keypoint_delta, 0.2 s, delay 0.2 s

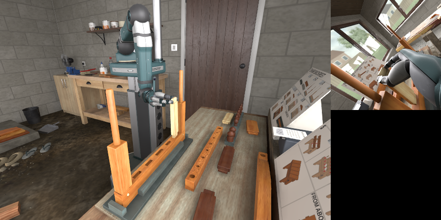R 24 187 618, 89 -2 -46, -46 2 -89, 15, tips 17 27 124, 16 68 125, 6 46 63. Base. Camera 1199, -1 34 94, 100 2 0

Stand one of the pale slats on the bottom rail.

R501504500493502488507501514t501523493i502477493m500500500 B500500500
